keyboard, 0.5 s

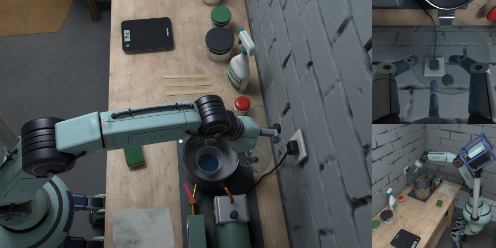R 218 852 319, 61 79 4, 34 -31 89, 70, tips 0 -43 146, 37 21 146, -38 22 147. Camera 1166, 1 91 41, 100 -2 0

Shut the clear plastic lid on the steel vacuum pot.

> a60 r2 s3 x1
